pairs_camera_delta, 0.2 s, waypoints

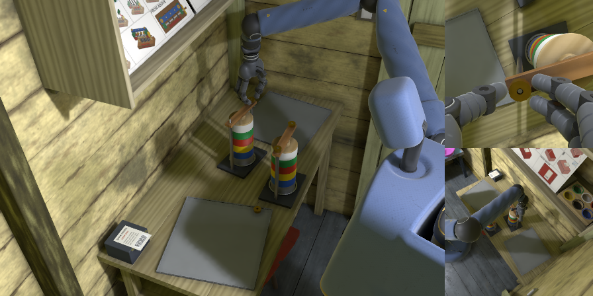R 120 -211 1992, 5 76 65, -83 40 -40, 29, tips 0 -26 176, 15 25 178, -15 25 178. Base. Camera 1432, -5 -76 -65

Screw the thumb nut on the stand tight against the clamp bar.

position x=+0 y=+0 z=+0 rotation rx=-1.3 ry=-18.6 rz=-15.9 grip=-1 thumb thumb_x=+0 thumb_y=+0 thumb_z=+0 index index_x=+0 index_y=+0 index_z=+0 middle middle_x=+0 middle_y=-1 middle_z=+0 | base forward=+0 left=+1 turn_left=+0.0
